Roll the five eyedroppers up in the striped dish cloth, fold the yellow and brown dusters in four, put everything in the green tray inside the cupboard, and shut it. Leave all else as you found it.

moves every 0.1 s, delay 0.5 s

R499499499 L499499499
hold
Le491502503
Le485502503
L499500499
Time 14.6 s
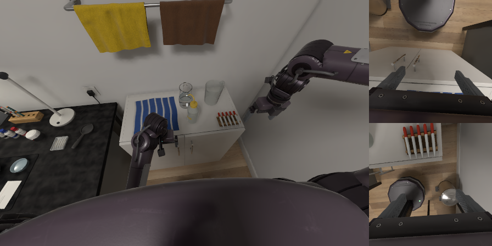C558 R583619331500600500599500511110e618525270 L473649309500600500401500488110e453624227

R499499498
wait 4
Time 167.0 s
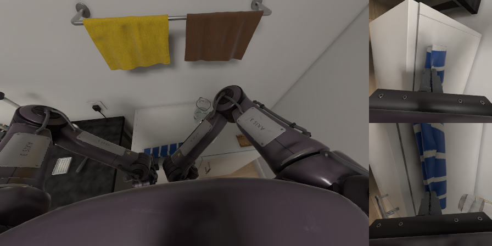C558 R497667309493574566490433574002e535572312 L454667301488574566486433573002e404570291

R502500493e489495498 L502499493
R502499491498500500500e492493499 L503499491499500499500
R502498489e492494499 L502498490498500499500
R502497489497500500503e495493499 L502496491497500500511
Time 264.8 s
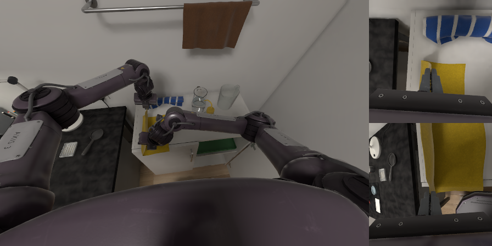C558 R451646312449584519586550513002e561593303 L443647369478595520597520514002e414561298

R515514501 L514514500498500502500
R513512501500500499500 L513512500498500501500
R512511500 L511511500499500501500
R510511500501501499500 L510510500499499501500
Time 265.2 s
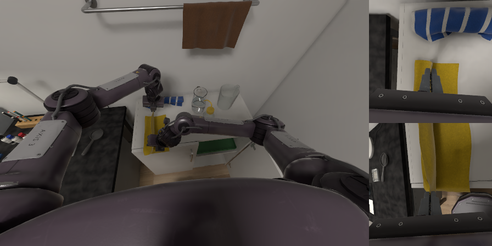C558 R458653313449584520586549513002e569594300 L450654370475595517596523514002e425565301

R510511500 L509510499499499501500
R509509500 L509508499499500502500
R508508500 L508507500
R507507500 L509509498500501500500
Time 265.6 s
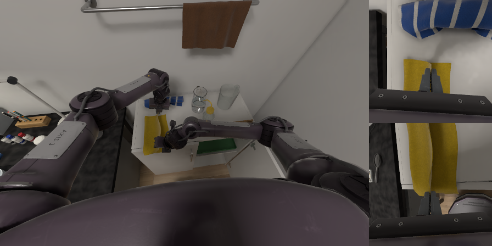C558 R465660314450584521587548513002e576594298 L457660371473595514596525514002e439569302

R505506500 L508510496500502500500e514508495
R504506499 L503505496499500501500e492508499
R502504499501500499500 L496500496e486507500
L495498497499498501500e492504500
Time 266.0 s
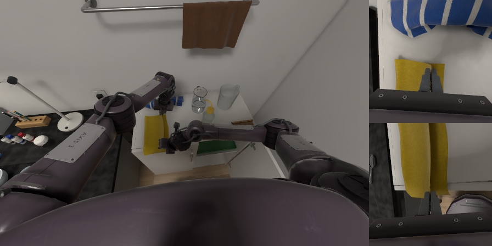C558 R468664315451584522587548512002e579595297 L461664372471595512595527514002e450571301

R500500499
hold
hold
R500499499
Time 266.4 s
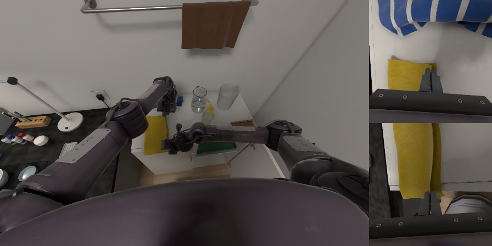C558 R471667315451584522587548513002e581595295 L463668372471595512595528513002e457574299

L498498496
R498499499 L497497495
hold
L498498496
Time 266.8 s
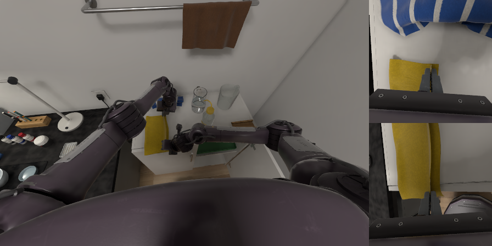C558 R471668315451584522587547513002e581595295 L463668372470595511595528514002e455576299

hold
hold
R501502498500500501500 L500498502505501499500
R502504496499500502512 L501502498507502499512e475508500
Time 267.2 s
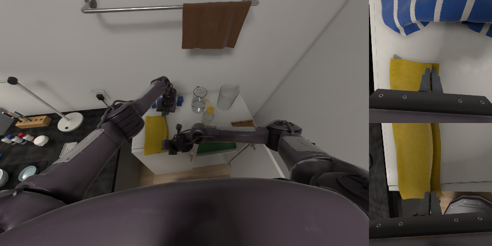C558 R471667315451584522587547513002e581595295 L463668372470595511595528514002e454576299

R502503496499500502500 L500504492504501499500
R502500498500500501520 L501500495501500499520
R503498499 L502497498500500500500
R504497499500500500524 L504496499500500500510
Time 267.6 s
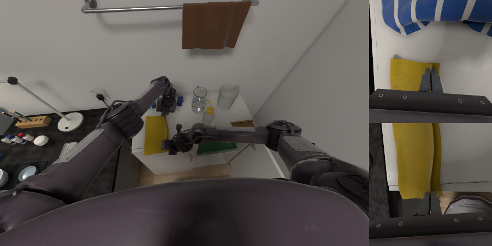C558 R471667315451584522587548513002e581595295 L463668372470595512595528514002e453576299

R505496500 L505496498
R506495501500500500504 L507495498
R508493499e507493502 L508492498
R509491498 L508490497
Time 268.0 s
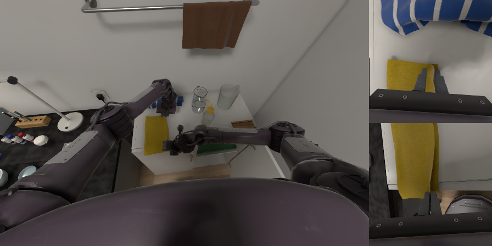C558 R472668314449583522586550513003e583595294 L464668372472594517596526514021e445579299

R505494498 L504492497
R501497499 L501496498500500500503
L499499498
hold
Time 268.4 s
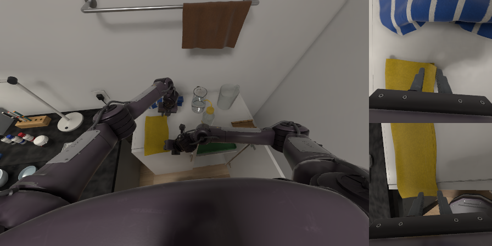C558 R474667314449583522586550513029e585594294 L466667372472594517596526514026e447578299

hold
hold
hold
hold
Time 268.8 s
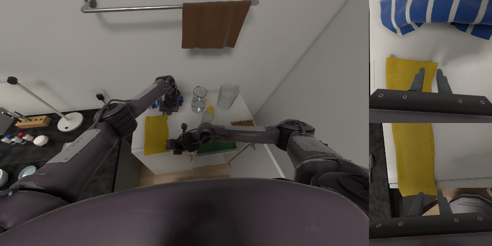C558 R476664314449583522586550513029e588592294 L468664372472594517596526514026e448577299

hold
hold
L499499499
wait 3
R501496498503498499500 L497493496502498498500
R502493497505495498504 L494487494505495496503
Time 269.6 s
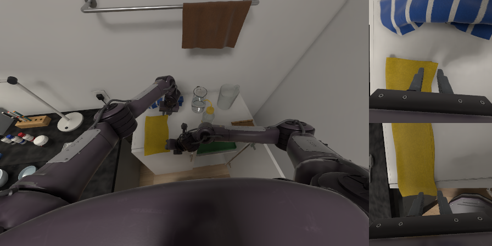C558 R476664314449583522586550513029e588592294 L468665372472594517596526514029e448577299

R503490495507493497500 L491482491507492494500
R503488494509491496506 L490479489509491492506
R503488494510490495500 L490481488510490491500
R503492494510490495508 L490484487510489491507
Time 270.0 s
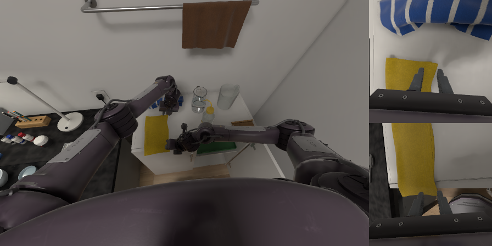C558 R476664314449583522586549513029e587592294 L468664372472594518596526514029e448577299

R502496495511490495500 L490490486508489490500
R501498496511489495500 L490495485506489489500
R501499496511489495500e497494505 L490497484506488489500
R501499495511490494500e497494506 L490497483506488489503
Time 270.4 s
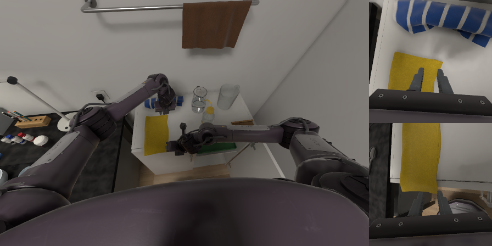C558 R478660312450583526586543529034e589590294 L464656368479594526595513528031e431579298

R500498495512490494500e496495506 L490497482506489489500
R500499496511490495504 L490496482507489489500
R501499497511490495500 L490497481507489489500
R501499496511490495505 L490497481506489489500
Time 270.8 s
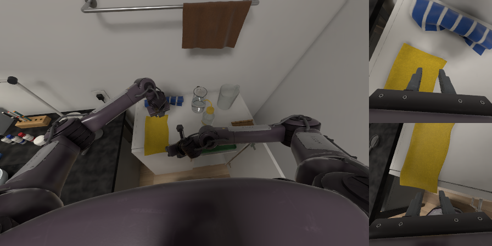C558 R479658311452582531582530549037e590588296 L460653363488593534589494545036e414584290

R501499496512490495500 L491497480506488489500
R500499497512490495500 L491498480506488489504
R500499497511490495500 L491498479506489489500
R500499496511490495503e489488512 L491498479507489489505
